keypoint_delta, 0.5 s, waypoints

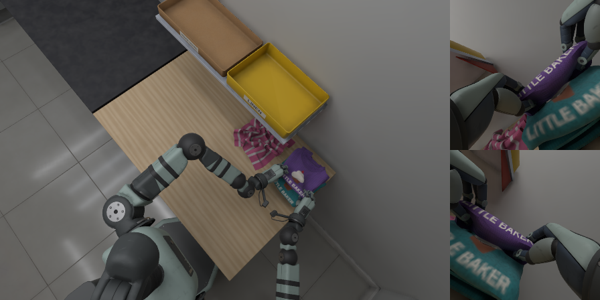R 386 1049 175, 27 69 67, 56 -68 47, 5, tips 13 29 106, 18 48 107, 4 47 106, -11 39 102. L 312 1050 260, 65 71 26, -55 68 -48, 3, tips 14 -31 104, 18 -47 106, 4 -46 105, -10 -38 102. Base. Camera 1963, 5 95 32, 100 -6 0

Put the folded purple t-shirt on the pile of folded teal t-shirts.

R496498499505498499499505494t503535482i498477490m500488494r501496498 L496498498502497503497503499t502471486i498520490m500508496r500501498 B500500500
